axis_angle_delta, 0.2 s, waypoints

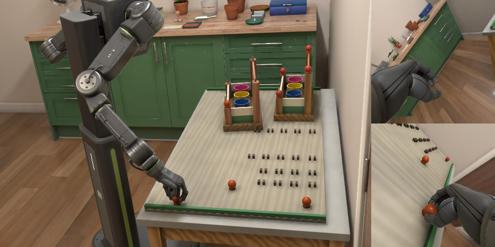R -73 -524 38, 0 0 -100, 69 -72 0, 20, tips 13 23 104, 20 56 105, 5 56 105, -8 34 49, -18 34 44. L 239 495 249, -1 3 -100, -90 -43 -1, 16, tips 12 -25 105, 20 -53 106, 5 -54 105, -8 -34 56, -18 -33 50. Base. Camera -662 -1671 910, 45 79 -43, 84 -54 -10

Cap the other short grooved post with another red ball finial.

right position: 0.0 -0.1 1.9; gripper: 0.6; thumb: 0.1 2.0 -0.7; index: -0.2 -1.0 -0.3; middle: 0.0 -0.9 -0.4; ring: 0.0 0.1 -0.2; little: 0.0 0.0 0.0
left position: 0.0 0.0 0.0; gripper: 1.5; thumb: 0.0 0.0 0.0; index: 0.0 0.0 0.0; middle: -0.1 0.0 0.0; ring: 0.0 0.0 0.0; little: 0.0 0.0 0.0
base: 0.0 0.0 0.0
